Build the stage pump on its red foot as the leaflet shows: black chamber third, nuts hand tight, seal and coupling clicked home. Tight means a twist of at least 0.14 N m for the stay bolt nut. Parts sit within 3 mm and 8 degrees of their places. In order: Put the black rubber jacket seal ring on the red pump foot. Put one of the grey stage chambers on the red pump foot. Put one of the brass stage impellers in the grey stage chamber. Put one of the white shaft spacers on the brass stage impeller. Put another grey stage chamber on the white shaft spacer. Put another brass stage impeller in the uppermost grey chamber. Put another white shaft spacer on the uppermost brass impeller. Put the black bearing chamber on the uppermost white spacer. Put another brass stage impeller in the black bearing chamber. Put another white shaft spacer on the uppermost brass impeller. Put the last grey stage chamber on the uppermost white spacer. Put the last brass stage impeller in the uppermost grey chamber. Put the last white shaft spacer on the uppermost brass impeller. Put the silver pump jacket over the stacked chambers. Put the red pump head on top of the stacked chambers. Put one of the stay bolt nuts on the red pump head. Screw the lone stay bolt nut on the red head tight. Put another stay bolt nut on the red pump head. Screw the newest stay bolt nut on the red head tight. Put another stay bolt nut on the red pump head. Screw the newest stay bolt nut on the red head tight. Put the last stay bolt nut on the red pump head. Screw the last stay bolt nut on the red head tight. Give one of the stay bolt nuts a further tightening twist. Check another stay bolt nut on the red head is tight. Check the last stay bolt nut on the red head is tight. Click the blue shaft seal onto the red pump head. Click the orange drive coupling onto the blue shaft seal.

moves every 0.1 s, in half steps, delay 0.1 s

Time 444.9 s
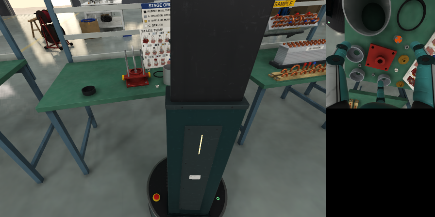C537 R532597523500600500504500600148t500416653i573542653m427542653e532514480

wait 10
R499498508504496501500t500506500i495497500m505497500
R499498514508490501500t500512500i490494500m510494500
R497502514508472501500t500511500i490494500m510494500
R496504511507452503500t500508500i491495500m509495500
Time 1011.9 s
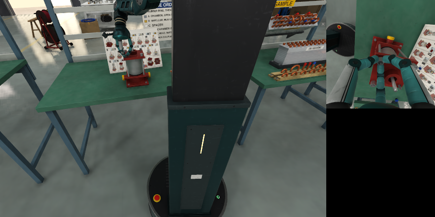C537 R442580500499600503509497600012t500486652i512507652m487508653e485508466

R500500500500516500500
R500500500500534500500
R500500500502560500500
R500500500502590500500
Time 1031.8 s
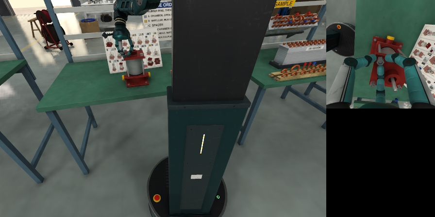C537 R442580500499600503509497600024t500480652i518510652m483510652e485508466

Rt500504500i497498500m504498500
Rt500504500i497498500m504498500
Rt500504500i497498500m499500500
Rt500499500i497498501
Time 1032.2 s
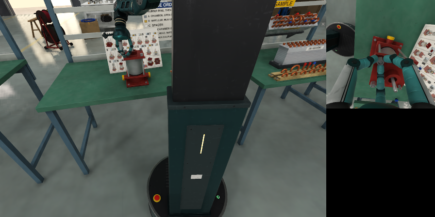C537 R442580500499600503509497600015t500484653i514508652m486508653e485508466

Ri499499500
Rt500505498i496498498m507496497
Rt500509497i492495495m512493495
Rm510494496
Rt500508496i492495495m510494495
R500498500500502500500t500508496
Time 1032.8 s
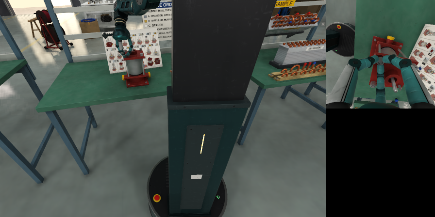C537 R442580500499600503509497600013t500486653i512507652m487508653e485508466

R500498500500508500500i491495495m511494494
R500500500500524500500
R500500500500546500500t500509496
R500498500502576500500m512494494
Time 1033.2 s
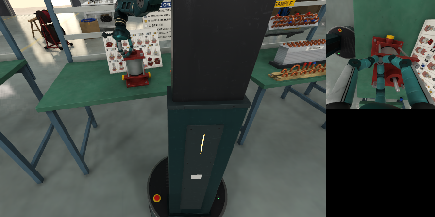C537 R442580500500600503521497598012t500486652i512507652m487508652e486510465

R500500500502600500500
R500500500500612502500t500510495i490494494m513493493
R502498500500614502500t500511495i488493493m514493492
R502498500500614502500m514492492
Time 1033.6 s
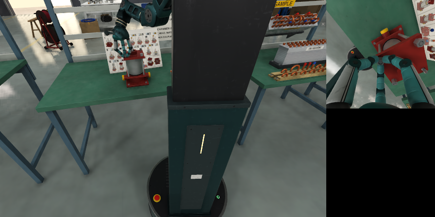C537 R442580500502600503580497559012t500486652i512507652m487508652e494524457

R500500500502616500500
R500498500502616500500m514493492
R500498500502610500500
R500498500500590500500
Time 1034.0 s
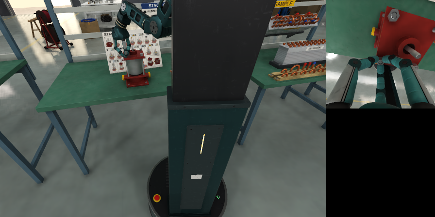C537 R442581500504600501598497480012t500486652i512507652m487508652e499533448

R500498500500566500500
R500498500502536500500
R500498500502514500500m515493492
hold
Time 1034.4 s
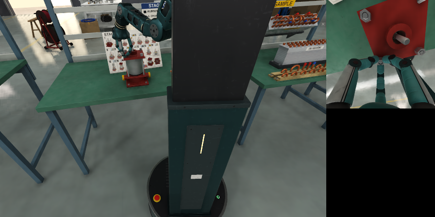C537 R442581500504600500582497443012t500486652i512507652m487508652e499535443

Rm515493492
Rm515493492
Rt500511494m515493492
R500498500500498500500t500506497i494497497m508496496
R500498500500496500500t500500501i499500500m501500500
R500498500500494500500t500499500i501500500m499500500
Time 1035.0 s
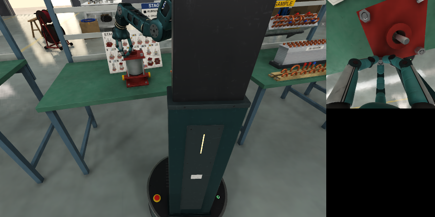C537 R442581500504600500582497443012t500486652i512507652m487508652e499535443

R498498500500492500500t500499500i501501500m499501500
R500500498498472500500t500498499i502501499m499501499
R500502498498436500500t500497499i502501499m498501499
R500502500500406500500t500494500i505503500m496502500
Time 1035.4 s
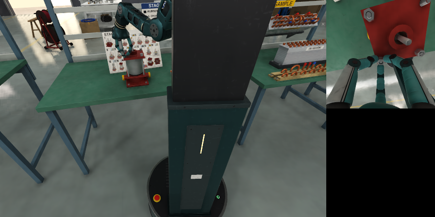C537 R442580500504600500587497451017t500484653i514508652m485509653e499535444

R500500500500392500500
R500500500500388500500
R500500502500386500500
R500500500498384500500
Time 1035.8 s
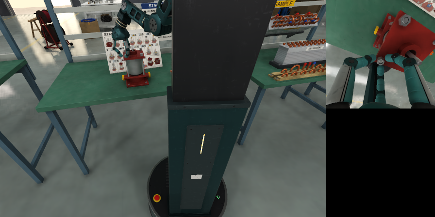C537 R442580500503600503597496523027t500478653i519511652m482511653e498530451

R500498500498386500500
R500498500498386500500
R500500502500386500500
R500498500500410500500
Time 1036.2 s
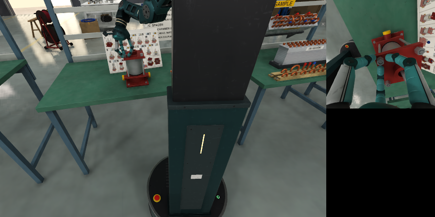C537 R442581500500600504548496588027t500478653i519511652m481511653e491518461

R498498498498454500500
hold
hold
hold
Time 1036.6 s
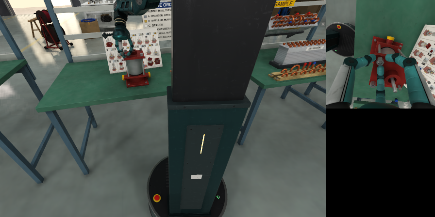C537 R441580500499600503508497600027t500478653i519511652m481511653e485508466

hold
hold
R502498500
hold
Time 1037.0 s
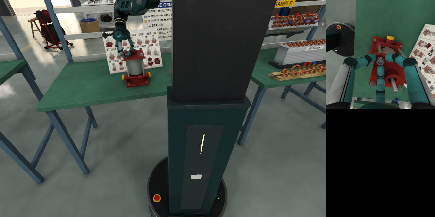C537 R441580500499600503509497600027t500478653i519511652m481511653e485508466

hold
hold
Rt500506500i496497500m505497500
R498502498
Rt500506500i496497500m505497500
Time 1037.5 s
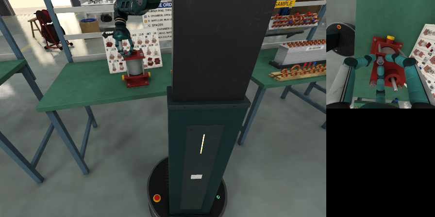C537 R442580500499600503509497600025t500480653i519511653m482510653e485508466

Rt500506500i495497500m505497500
Rt500506500m501500500
Rt500500499i495497500
Rt500504498i496498498m506497497
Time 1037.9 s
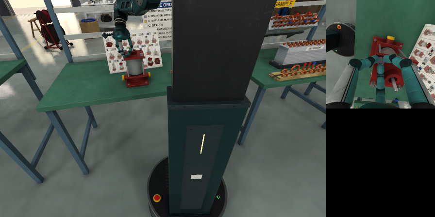C537 R442580499499600503509497600014t500486654i514508653m486508654e485508465

Rt500508496i492495495m511493494
Rt500510496i490495494m513492494
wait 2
R500500500500502500500
R500500500500516500500
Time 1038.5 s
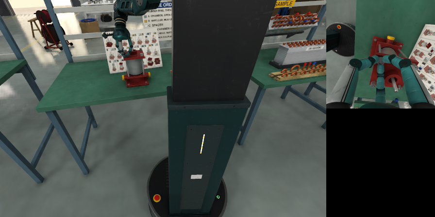C537 R442580499499600503509497600012t500487653i512507653m487508653e485508465

R500500500500534500500
R500500502500560500500
R502500502502590500500
R502500502502608500500
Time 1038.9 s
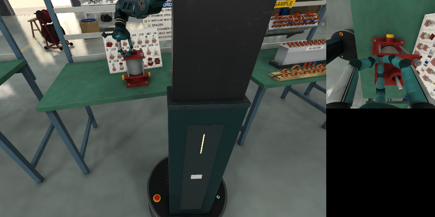C537 R442580500500600503533497594012t500486653i512507652m487508653e488514463

R502500500500614502500t500511494i489494493m513492492
R502500500500616502500t500512494i487493492m515491491
R502500500502616500500m515491491
R502500500502616500500t500512494m515491491
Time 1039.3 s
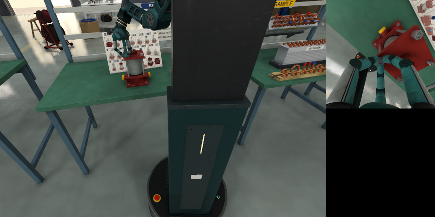C537 R442580500503600502591497542012t500487653i512507652m487507653e497528454

R502498500502614500500
R502498500502602500500
R502498500502580500500
R502498500502552500500
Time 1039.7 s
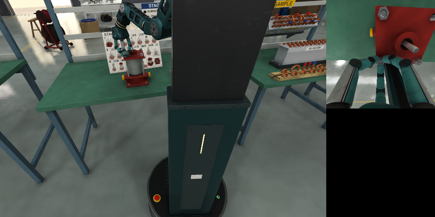C537 R442580500504600500593497463012t500487653i512507652m487507653e499534445

R500498500502524498500
Rt500509496i491495495m511493494
R500498500500500500500m511493494
Rm511493494
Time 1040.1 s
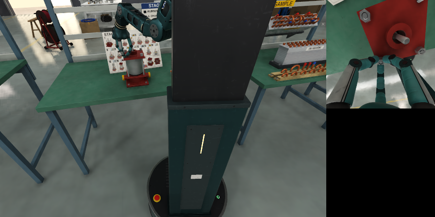C537 R442580500504600500582497442012t500487653i512507652m487508653e499535443

Rm511493494
R502498498500498500500t500504498i495497497m506496497
R502498498500496498500t500500499i500500501m501500500
R502498498500494498500t500499500i501500500m499500500
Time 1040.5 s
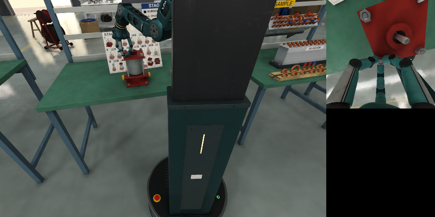C537 R442580500503600500582497443013t500486653i513507652m487508653e499535443

R502500498500492500500t500499500i501501500m499501500
R502500498500472500500t500498500i502501499m498501499
R502500498500436500500t500498500i502501500m498501500
R500500500500408500500t500493499i505503500m495503500
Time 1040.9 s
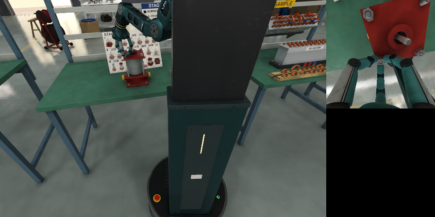C537 R442580500504600500587497452017t500483653i514508653m485509653e499535444

R500500500498392500500t500493499m496502500
R500500502498386500500t500495499
R498500502500386500500t500499500
R498500500500386500500t500502500
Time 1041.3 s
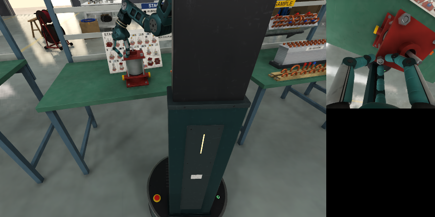C537 R442580500503600503597496523028t500476652i519511653m481511653e498530451

R500498500498384500500
R500498502498384500500
R498498502500386500500
R498498500498410500500
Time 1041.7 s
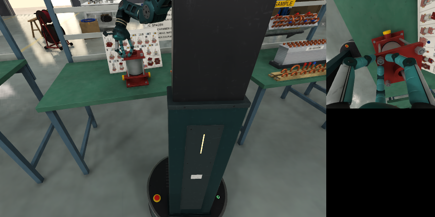C537 R442580500501600504548496588028t500478652i519511653m481511653e491518461

R498498498498454500500
hold
hold
hold
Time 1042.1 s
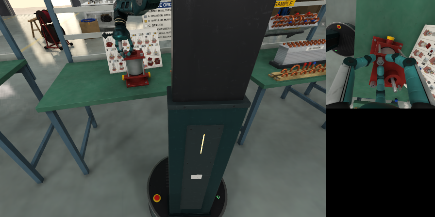C537 R441580500499600503508497600028t500478652i519511653m481511653e485508465

Rt500504500i495497500m505497499
R502500502
Rt500505500i495497500m505497500
Rt500504500i495497500m504498500
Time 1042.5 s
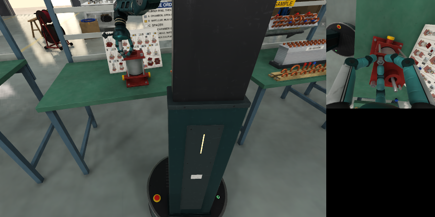C537 R442580500499600503509497600021t500481652i516509653m484509652e485508465

Rt500504500i495497500m504498500
Rt500499500i495497500m501500500
Rt500503498i495497496m505497497
Rt500508496i490494493m510494494
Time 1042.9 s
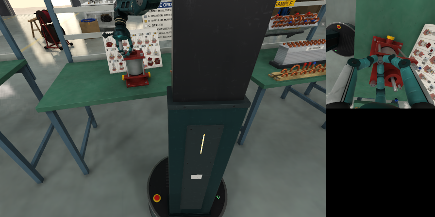C537 R442580500499600503509497600015t500483653i513507654m486508653e485508466

hold
hold
hold
R500500498500504500500
R500498498500516500500i490494494m510494495
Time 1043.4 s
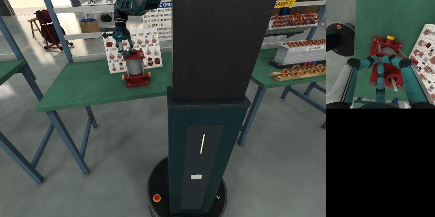C537 R442580500499600503509497600013t500485652i512507652m487507652e485508466

R500498498500534500500t500507497
R500500500500560500500t500508497i489493494m511494494
R500500500500590502500t500508496i488493493
R500500500502608502500
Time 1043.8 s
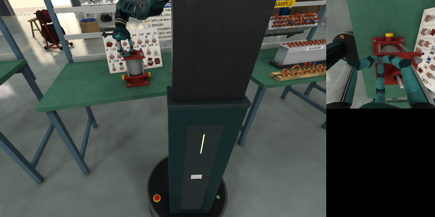C537 R442580500501600503541497591012t500485652i512507652m487507652e488514463

R500500500502614500500t500509496i487492493m513492493
R500500500500614500500i487492492
R500498500500614502500
R500498498500616502500
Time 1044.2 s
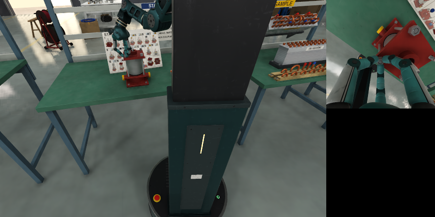C537 R442580500503600502595496532012t500485652i512507652m488507652e497528454

R500500498502614500500
R500498500502602500500
R500498500502580500500
R500498500500552500500
